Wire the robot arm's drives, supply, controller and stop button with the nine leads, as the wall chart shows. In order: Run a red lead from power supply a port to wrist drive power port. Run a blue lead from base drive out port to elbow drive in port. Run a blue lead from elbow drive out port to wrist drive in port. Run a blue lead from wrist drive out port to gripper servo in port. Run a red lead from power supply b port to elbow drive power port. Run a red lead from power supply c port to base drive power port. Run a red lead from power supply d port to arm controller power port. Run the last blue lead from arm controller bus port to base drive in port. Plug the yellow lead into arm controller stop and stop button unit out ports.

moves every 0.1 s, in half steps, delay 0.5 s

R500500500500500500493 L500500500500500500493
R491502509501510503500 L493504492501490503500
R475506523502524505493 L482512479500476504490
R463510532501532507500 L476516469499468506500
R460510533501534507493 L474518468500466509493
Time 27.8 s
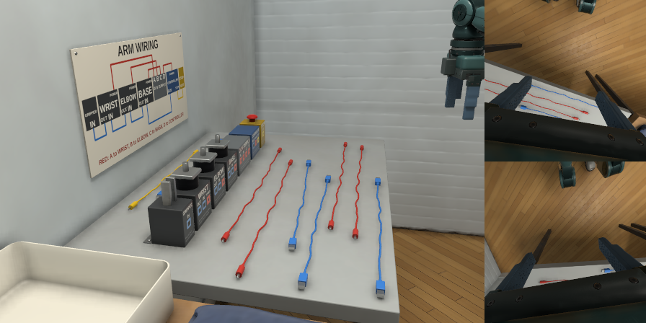C519 R658568556500600500485500401110e701526617 L621559491500600501485501401110e647521423

R460510533503534508500 L474516468500466509500
R460510533505536507494 L472516467498464508494
R459510535505536507500 L473518466498464508500
R461508536503534506493 L475518466498464508493
R462508534503534506500 L475516466496466507500
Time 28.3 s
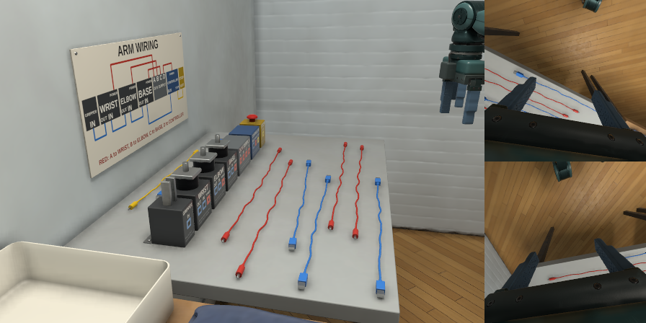C519 R653569561496600501468500405093e702527618 L617561487496600500503500400092e648522420

R462508534505534507493 L474516468496466507494
R461510536508534506500e490492493 L475516466496466507500
R461510536506534505494 L475516466496464507493
R462508534506536505500 L473516466495464506500
R464510535506536505493 L475516466495466506493
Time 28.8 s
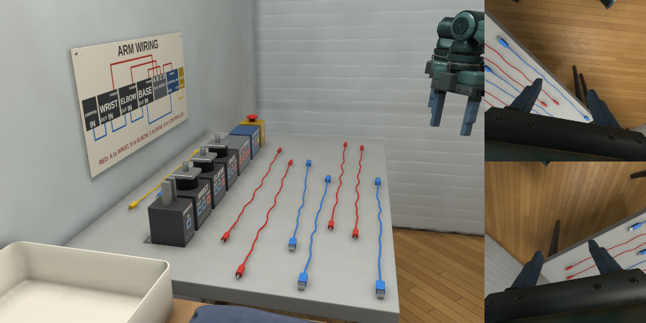C519 R642572571491599506439500421077e701528618 L610566478489599497535501406076e649524414

R463508537506534505500 L475516466495466506500
R463508537507534504493 L476516465495466506494
R464510535509534505500 L477516466493464505500
R464510535509534505494 L477516466493464505493
R464508535508534502500 L476516467494466503500
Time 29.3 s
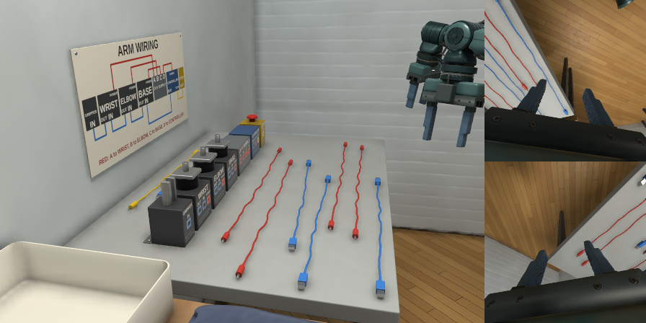C519 R632574580490598515417500445059e698527616 L603570469486598488563500423059e649525412

R464508535508534502493 L477516466494466503494
R464510535508534502500 L477516466492466503500
R465510536508536502494 L477516466492466503493
R465508536508536502500 L476516467492464503500
R465508533509534500500 L477516466492464503500
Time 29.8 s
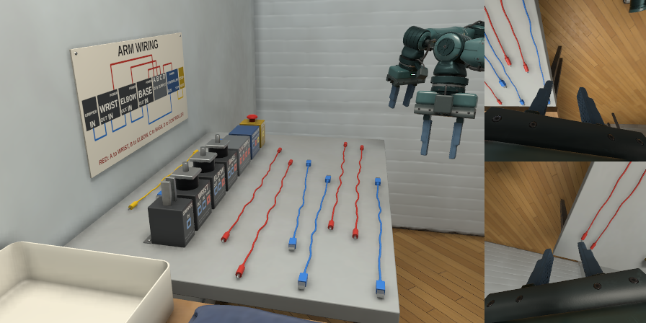C519 R622577590493597525404500474044e693528612 L596574460486597478585500447043e649526412

R474508525507524499500 L483512476495474502500
hold
L501500498
R500498500499500502500 L503498499499500502500
hold
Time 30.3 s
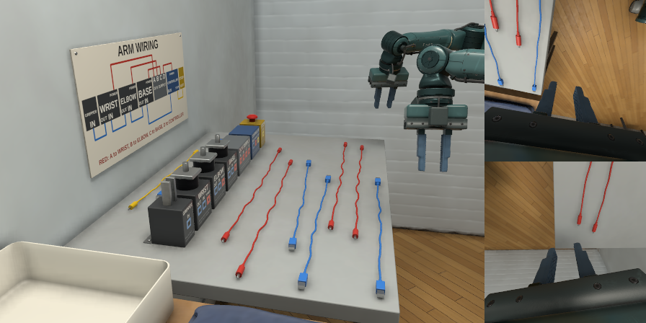C519 R612579601503594533400500510030e682529604 L589579450494594468598499481030e647529416

hold
R500506500 L499506502
R500520500e501514498 L500518500e501512503
R500534500e501530498 L500534500e501528503
R500538500e501538498 L499538502e501538503
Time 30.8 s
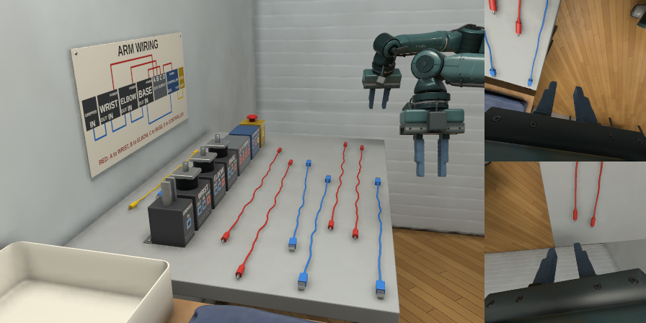C519 R611580602505594534401500514030e681529602 L589580449495594466599500486030e647529417

R500528500e500530500 L499528502e499530502
Re497518501 L500514500
hold
hold
hold
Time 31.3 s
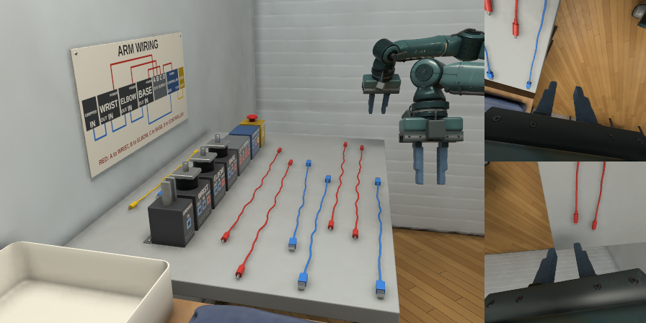C519 R611586602505594534401500514030e681535602 L588586449495594466599500486030e647534417

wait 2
B505502499
B514505496
B525509493
L496502498 B534513490
B542516488
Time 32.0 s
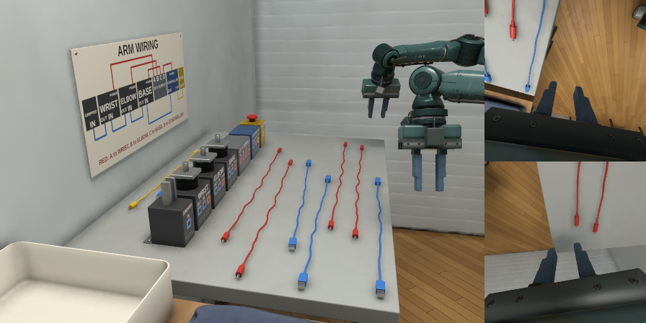C519 R611588602505594534401500514030e681537602 L588588449495594466599500486030e647536417

B550519486
B556521484
B560522483
B563523482
B564523482
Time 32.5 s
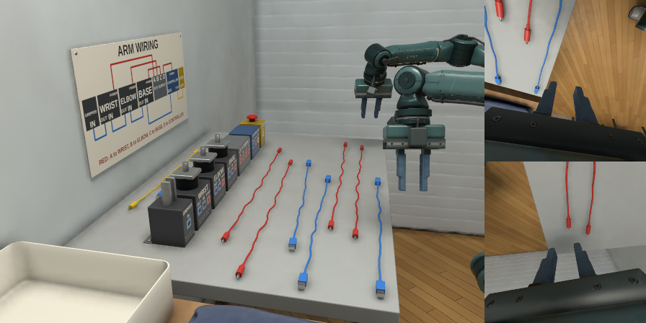C519 R601587603505594533401500516030e669537601 L575587450494594466599500484030e630536416

B564523482
B561522483
B557521484
B552519485
B545517487
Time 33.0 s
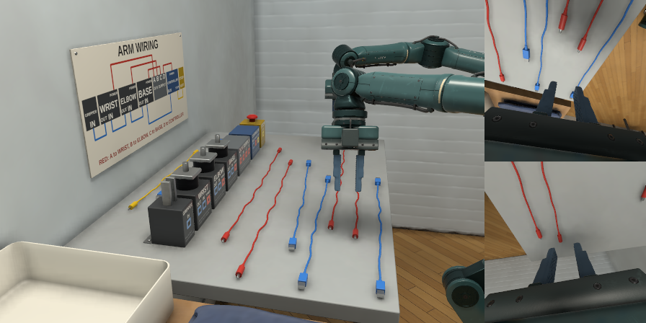C519 R579587604507594533402500522030e648537599 L544587453492594467598500478030e600536417

B537514489
B528511492
B519507495
B509503498
hold
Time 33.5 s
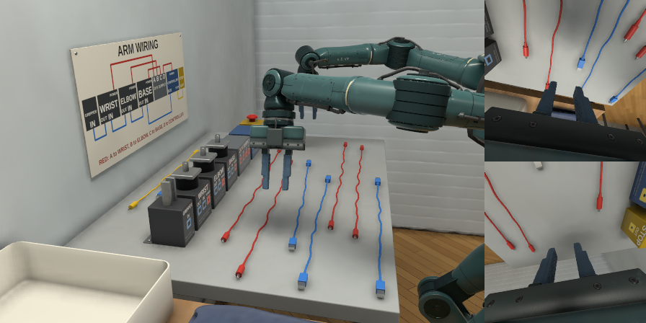C519 R552588608509594533404500528030e622537598 L509588459491594467596500472030e562536419

hold
hold
hold
hold
hold
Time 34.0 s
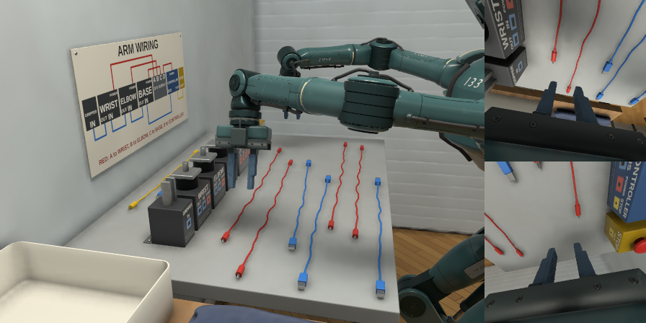C519 R541588610510594532405500530030e610537598 L494588462490594468595500470030e546536421

R493524501 L493524501
R483552502 L486552502
R474578502 L480578503
R471586503 L477586501
R474578502500498500500 L478578502
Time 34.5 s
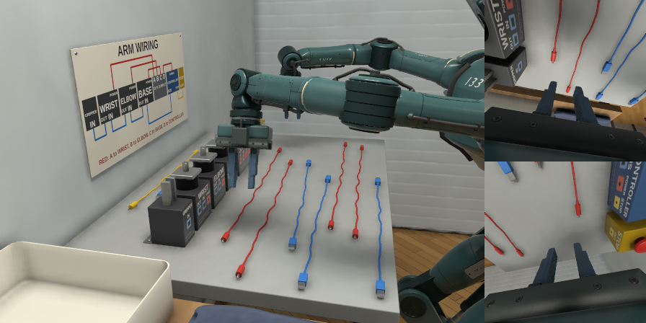C519 R542588610510594532405500530030e611537598 L494588462490594468595500470030e547536421

R479560501 L485560503
R490534502 L493534501
R497512501
L498500499
hold
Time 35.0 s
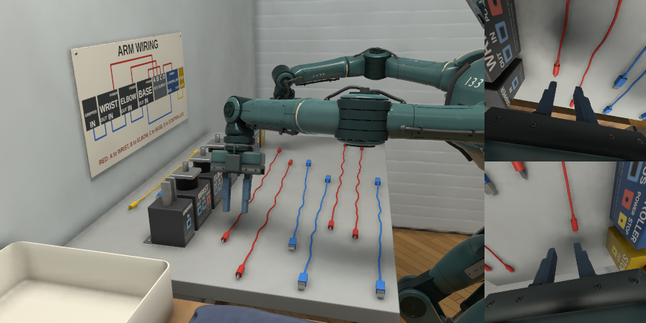C519 R536604611511594532405500530030e606544595 L490604463490594467595500470030e545543424

hold
L497486485
L490474468
L487470460
L490474463
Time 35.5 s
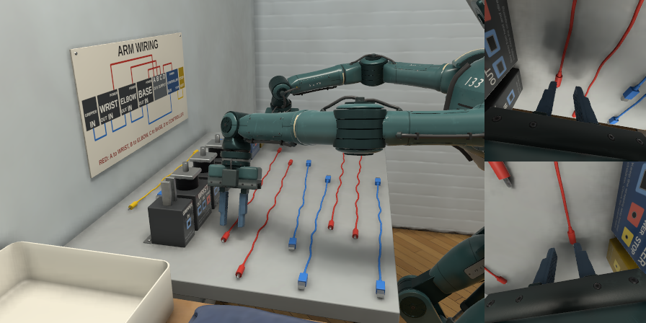C519 R534610611510594533404500530030e603548593 L488610463490594468595500470030e545548427

L493482478
L497494492
hold
hold
hold
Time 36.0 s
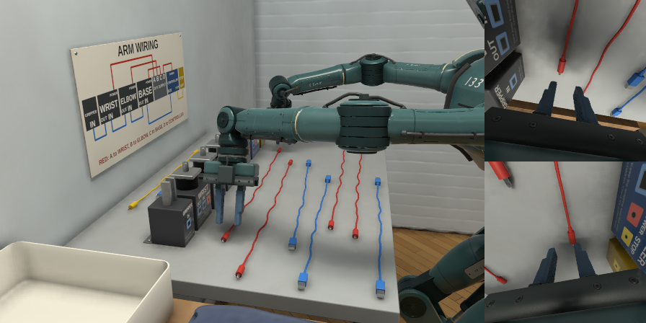C519 R534610611510594533404500530030e603548593 L486605456490594468595500470030e545546423

L497508514500498500497
L493514530
L494516537
L494514533
L496510521
hold
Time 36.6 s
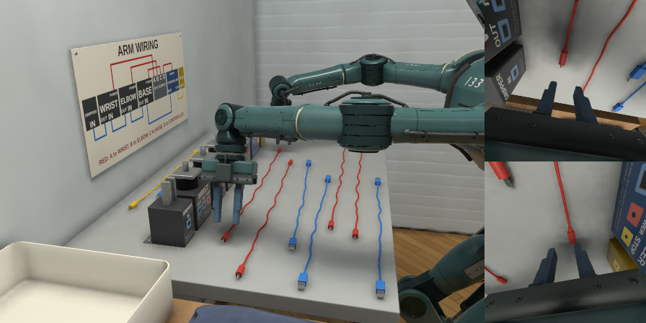C519 R534610611510594533404500530030e603548593 L485604455490594468595500470030e545545421

L498500499
hold
hold
L500500500500500500497
hold
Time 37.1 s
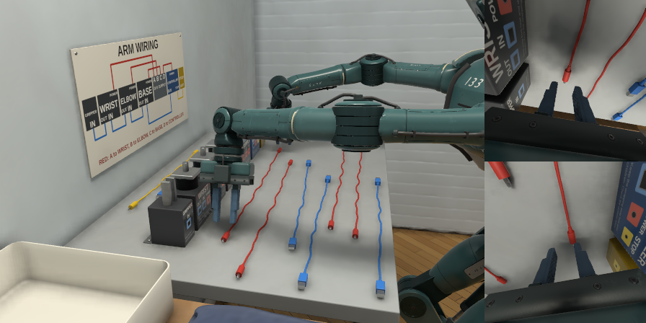C519 R534610611510594533404500530030e603548593 L484608462490594467596500471027e545547430

hold
R488510501500500500496 L500516500
R477518501500500500495 L500534500
R477524501 L500538500
R487524502 L500532500
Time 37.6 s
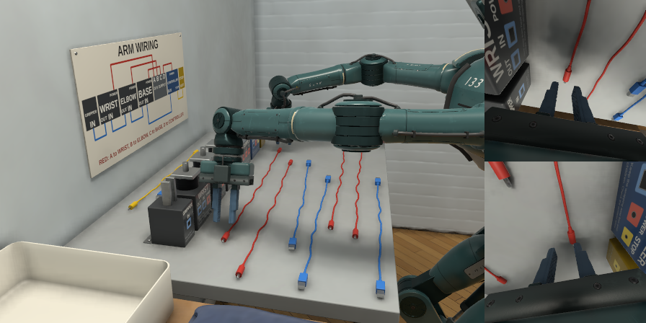C519 R534610611510594533404500530030e603548593 L484607462490594468596500471024e545547430

R495524502 L502526501
R498524499 L502524501
L500516500
hold
hold
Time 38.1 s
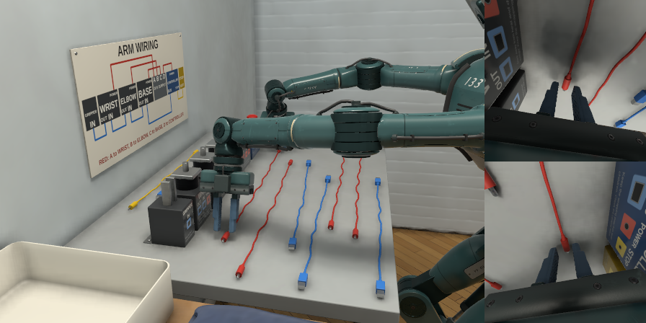C519 R531614611510594532405500530025e599550589 L484614462490594467596500471024e545550430

hold
R500502500500500500474 L500504500500500500476
hold
hold
hold
hold
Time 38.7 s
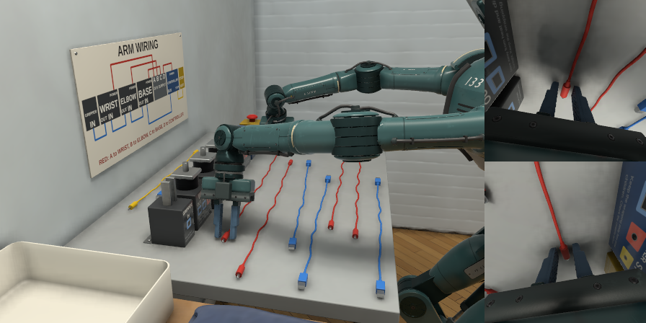C519 R530617611510594533404500530026e598553588 L484617462490594467596500471024e545552431

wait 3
R497476496500496500500 L502478501499506497500
R497450489500490500500 L501452503499512497500
R494438477500478500500 L503438508500522500500
R490444463500468500500 L505444512500532500500
R486450457500462500500 L504450513500536500500
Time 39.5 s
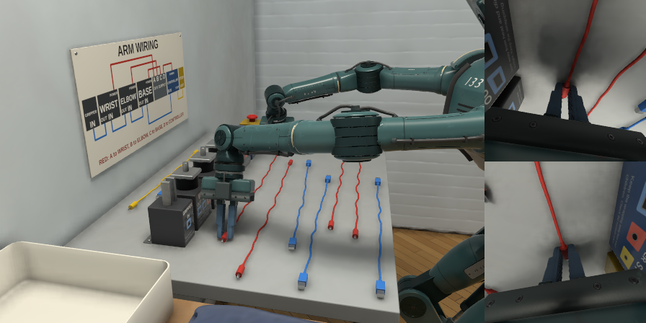C519 R530617611510594533404500530011e598553588 L484617462489594468596501471011e545552431

R487456455500462500500 L503454515500538500500
R485464451500462500500 L503464520500538500500
R481474450498462499500 L501474523500538500500
R477484445498462499500 L500484525501538498500
R475488444500462500500 L500488527501538498500
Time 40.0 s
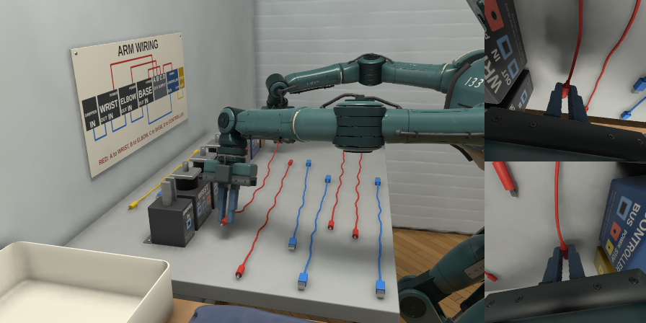C519 R529607606505594534401500515011e601547591 L485606464485594469590500456011e545546427

R474494441500462500500 L499494529500538500500
R472498442500462500500 L499498529500538500500
R471504440500462500500 L498504530500538500500
R469506439499462502500 L497506532500538500500
R471508440499462502500 L499508533502538501500
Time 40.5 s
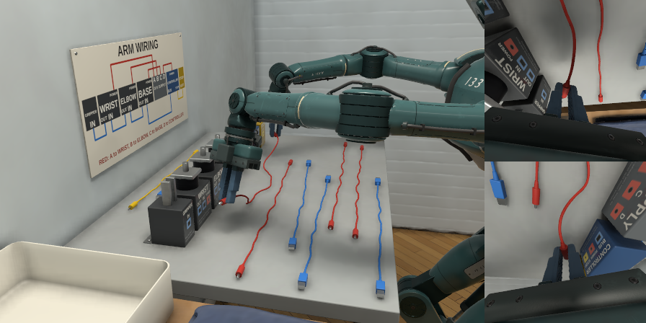C519 R524598593493594533402500480011e601542591 L485598469475594476569500427011e545541423

R471508440500462500500 L499508533502538501500
R470510437500462500500 L498510530500536500500
R470510437500462500500 L498512530500536500500
R473512448498462499500 L499514529500534500500
R477516458500464500500 L497514523500534500500
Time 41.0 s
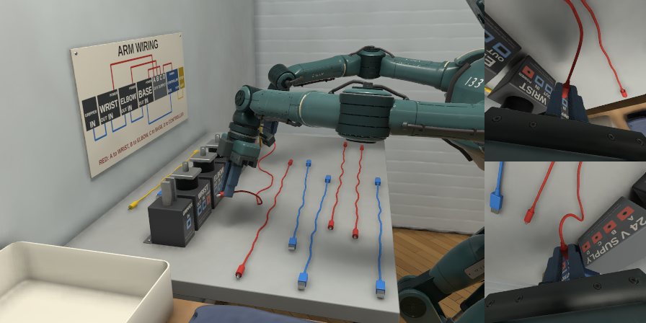C519 R516598577482594529415500447011e597542586 L485597477468594486539499408011e545541423

R483522473499466502500 L495518518501534498500
R488526485499466502500 L494524512501536498500
R489528494500466500500 L493530510500538500500
R491530500500466500500 L494530508502536501500
R495520502500478500500 L495522504502522501500
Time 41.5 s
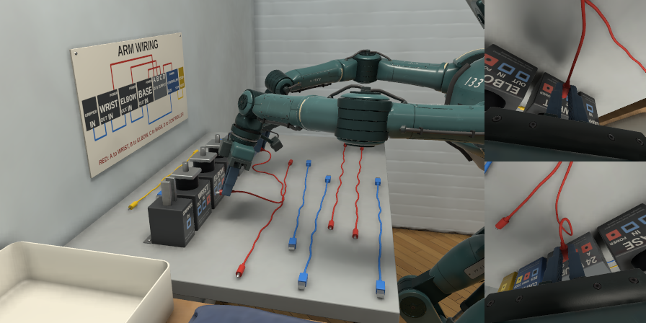C519 R508600561473594520442500419011e591545578 L485601486465594499503500400011e545544424

R497506501
hold
hold
R492500503 L493498501500500500500
R485500503501500503500 L487496502502502501500
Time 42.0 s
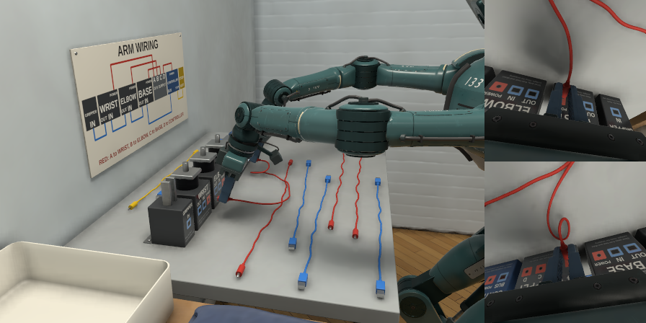C519 R504607558468594511467500405011e592549579 L483607489467594509473500404011e545548423

R483500502 L487496502
R485500503 L487498502
R484498505 L486498506
R484498505 L486498506
R482496504 L484496505
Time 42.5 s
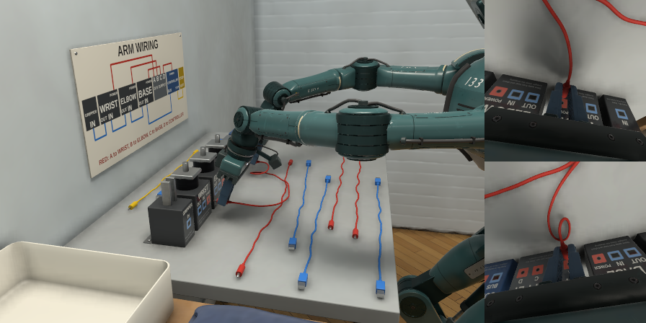C519 R504608558467594510471500404011e591549579 L482608489466594511470500405011e545549423

R480494503 L483496507
R478494504 L480496508
R475494505 L477496509
hold
L480494508
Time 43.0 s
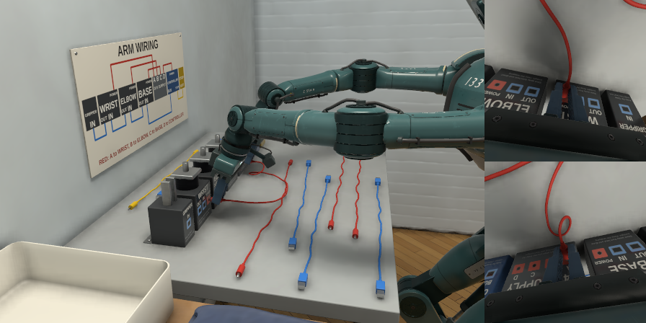C519 R500608559467594510470500405011e589550575 L479607490467594511469501405011e545549426

L486494506
L486494506503500506500
hold
hold
R494496499 L495498502
